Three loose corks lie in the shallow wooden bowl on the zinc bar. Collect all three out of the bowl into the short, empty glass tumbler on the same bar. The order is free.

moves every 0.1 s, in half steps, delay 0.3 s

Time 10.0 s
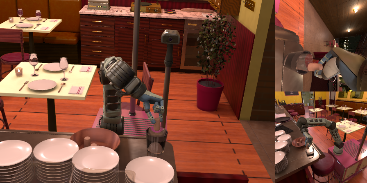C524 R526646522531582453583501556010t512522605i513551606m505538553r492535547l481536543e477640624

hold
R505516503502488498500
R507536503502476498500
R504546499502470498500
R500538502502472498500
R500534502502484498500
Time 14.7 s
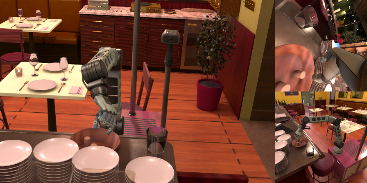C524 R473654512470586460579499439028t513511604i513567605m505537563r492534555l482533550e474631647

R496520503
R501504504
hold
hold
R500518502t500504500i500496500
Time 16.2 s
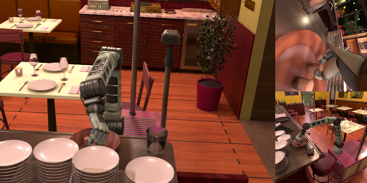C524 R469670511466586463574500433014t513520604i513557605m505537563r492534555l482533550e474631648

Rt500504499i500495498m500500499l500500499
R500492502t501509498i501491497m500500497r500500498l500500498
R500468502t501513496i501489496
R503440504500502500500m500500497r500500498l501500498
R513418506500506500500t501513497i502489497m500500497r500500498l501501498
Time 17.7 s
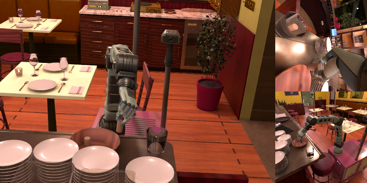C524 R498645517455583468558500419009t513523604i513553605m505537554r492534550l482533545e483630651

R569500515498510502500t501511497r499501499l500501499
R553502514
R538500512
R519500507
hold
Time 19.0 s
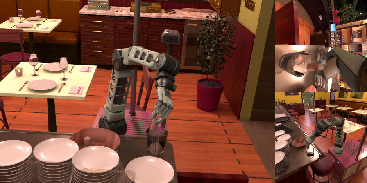C524 R524646523449582473547500412010t512523604i513553605m505538553r491536547l482535542e491632649

hold
R494512503501504494500
R490526504502510488500
R490532504504512485500
R494530503504512485500
R498528502
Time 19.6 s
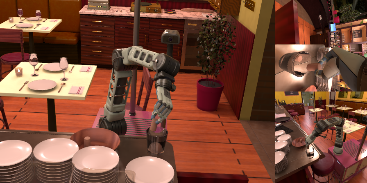C524 R523648523451584475545499411010t512523604i513553605m505538553r491536547l482535542e490631649

R500524502502502498500
R500514502
Rt502511497
hold
hold
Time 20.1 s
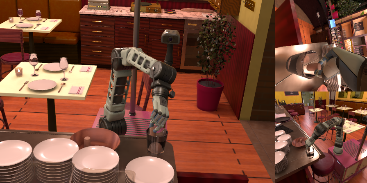C524 R522656523457588480539498408010t512523604i513553605m505538553r491536547l482535542e490631650

R498502502t501506499i501494498
R500504502t499500500i500500501
R500502502t499499500i500502500
Rt499497500i500503500
Rt500497500i500503499
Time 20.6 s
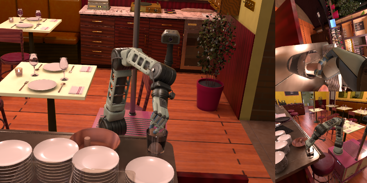C524 R522657523457588480539499408010t513523604i513553605m505538553r491536547l482535542e490631650

Rt500497500
Rt500499500i500503500m500499503r500500502l500499503
Rm500500505r500499503
R498494502t500497500i499505500m500500505r500498504l501498505
R492476503t500492500i499508500m500500505r500499505l500499502
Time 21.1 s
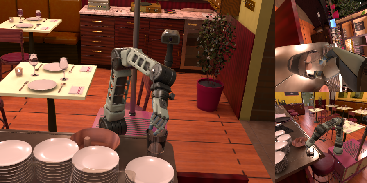C524 R522658523457588480539499408016t512519604i513558605m505538553r491536547l482535542e490631650

R480460503m500499504r500500503
R452464504500492500500m500499504r500501503l500500501
R423476502500486500500r500500502
R405488503498484500500
R397494504498482502500l500500501
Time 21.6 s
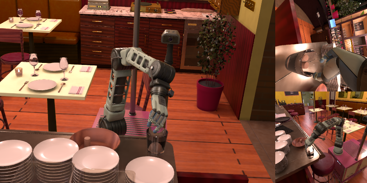C524 R519652523457588480540499408026t512513604i512566605m505537560r491534553l481533547e488631651

R397498504500480502500r500500501l500500501
R395498502500480502500l500500501
R397498502500482502500l501500501
R397500502500482502500
R401510503500482502500l501500501
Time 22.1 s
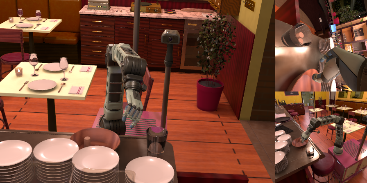C524 R493651523460588473555499416028t512511604i512567605m505536562r492534555l482533548e479629658

R409520502500482500500
R429532501500486500500
R452544502500490502500
R474542504
R489534506
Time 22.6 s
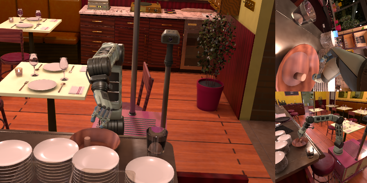C524 R466654523465587466568499427028t512511604i512567605m505536562r492534556l482533550e475628658

R498518502
hold
hold
hold
hold
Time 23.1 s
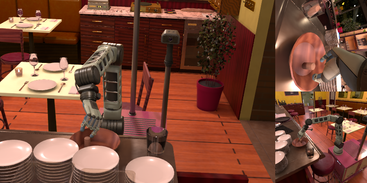C524 R461663523465587465570500429028t512511604i512567605m505536562r492534556l482533550e474628658

hold
R504498501
R506498501
hold
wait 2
R500514502t500505500i500495500
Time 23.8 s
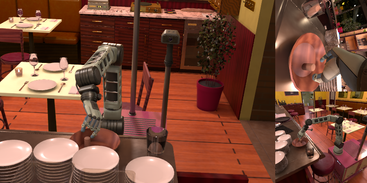C524 R462663523465587465570500429028t512511604i512567605m505536562r492534556l482533550e474628658

R502530502
R502530502t500505500i500494500
R502522502t500504500i500494500
Rt500504500i500494500
Rt500504500i500494500
Rt500504500i500494500
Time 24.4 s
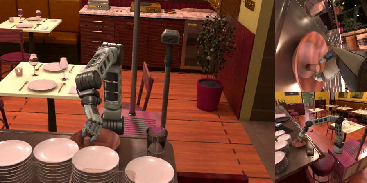C524 R462669523465587465570500429020t512516604i512561605m505536562r492534556l482533550e474628658

Rt500504500i501494500
Rt500504500i501494500
Rt500501500i500497499
Rt501505499i501494498m500500499r500500499
Rt501510497i502490496m500500497r500500497l500500498
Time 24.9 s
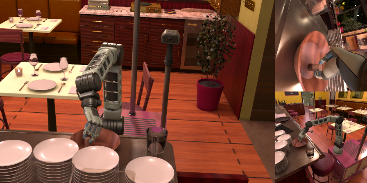C524 R462669522465587465570500429012t513521604i513553606m505536562r492534556l482533550e474628658

Rt501513496i502489496
Rm500500497
R502484502t501513497i501489497m500500497r500500498l501500498
R502456502r500500498
R509428503500496500500t501512497i502488496m500500497r500500498l500500498
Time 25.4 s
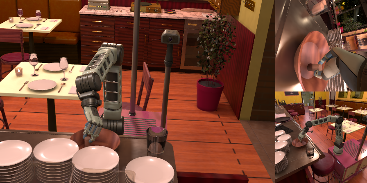C524 R462669522465587465570500429010t513522604i513552605m505537560r492534553l482533548e474628658

R517414505500492500500
R535414507502488500500i502487496m500500497r500500498l500500498
R560426509502484500500
R580448510502482498500
R591472510504480497500m500501498r500501498l500501499
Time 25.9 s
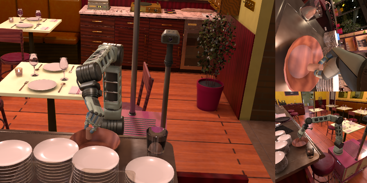C524 R465654523467587464573500432010t513522604i513552605m506537556r492534551l482533546e474629657

R597488511504480497500
R601496512504480497500e519502495
R601498512504480497500
R599498511504480497500
R595498511504480497500r500501499l500501499
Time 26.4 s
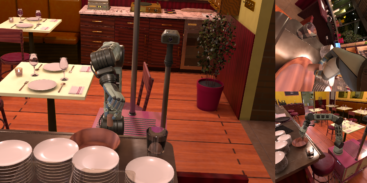C524 R488645525475589462584500446010t513522604i513552606m506538553r492535548l482534544e478629655

R595498511502480498500
R589500510502484498500
R574500509502488500500
R562500508502492500500
R546500507
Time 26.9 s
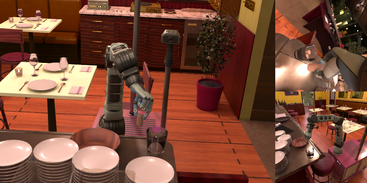C524 R513645527483590461592500461010t513522604i513552606m506538553r492535547l482535543e481630652

R529502506
hold
hold
hold
hold
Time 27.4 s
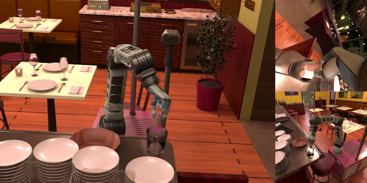C524 R528646528486591461594501466010t513522604i513552606m506538553r492536547l482535543e484631649

hold
R498498502
hold
R498498502
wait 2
R496514503
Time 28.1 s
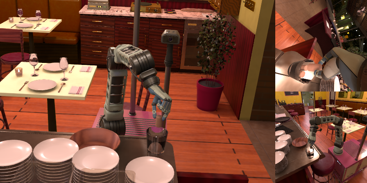C524 R528646528486591461594500466010t513522604i513552606m506538553r492536547l482535543e484631650

R494528503498498498500
R496534503497498496500
R498532502
R500530502
R501524504
R500514502
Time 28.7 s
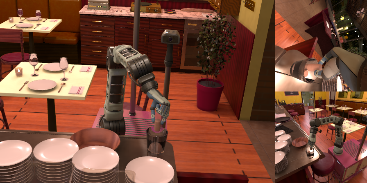C524 R527652528487591460594499467010t513522604i513552606m506538553r492536547l482535543e483630652

hold
R500498502
hold
Rt501509498i502491497
R500500502t500503499i500497499
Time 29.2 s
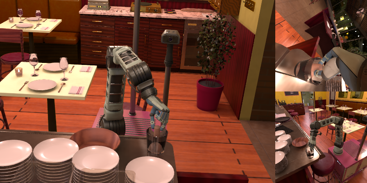C524 R527657528487591460594499467010t513522604i513552606m506538553r492536547l482535543e483630653

R500504502t500499500i500501500
Rt500498500i499502500
Rt500497500i500503500
Rt500496500i500503500
Rt500497500i500504500m500500501r500500501l500500501
Rt500501500i500504500m500499505r500500503l500499503
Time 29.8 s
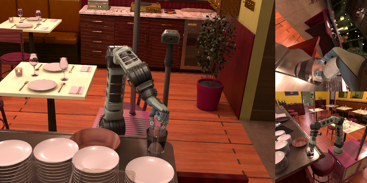C524 R527658528487591460594499467014t513520604i513554606m506538553r492536547l482535543e482630653

Rr500499503l500499502
R500494502t500499500i500505499m500500505r500498505l501498504
R501476504t500493501i500508500m500500505r500499504l500499502
R499452504t500493500m500500505r500499504
R497434507496500501500r500500502l500500501
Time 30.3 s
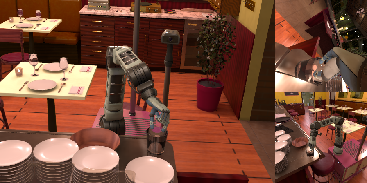C524 R527658528487591460594499467017t513519604i513560605m506537557r492534551l482534545e482630653

R494426511494500503500r500500502
R489426520495500505500t500499500l501500503
R486432525493500505500l501499502
R486444525l500500501
R487458522496500501500l500500501
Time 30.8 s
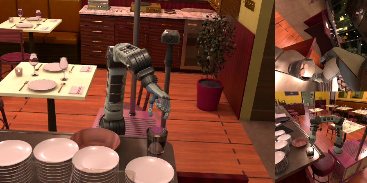C524 R525641530486589457594500467027t512512604i513567606m506537562r492534555l482533548e483630652

R492476513
R497492509
hold
R500498502
hold
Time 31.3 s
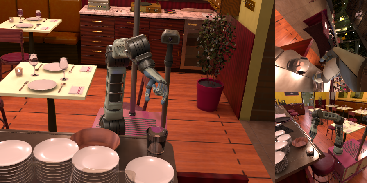C524 R523632534484587454594500467028t512511604i513567606m506537562r492534555l482533550e482629655

hold
hold
hold
hold
hold
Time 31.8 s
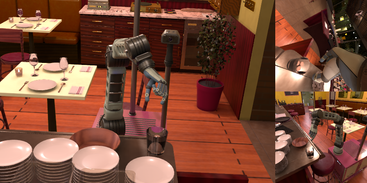C524 R522632534484588454594500467028t512511604i513567606m506537562r492534555l482533550e482629655

hold
hold
hold
hold
hold
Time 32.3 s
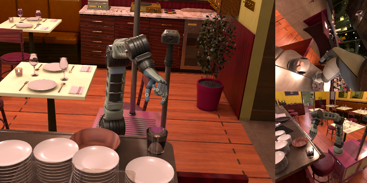C524 R522632534484588454594500467028t512511604i513567606m506537562r492534555l482533550e482629655

done
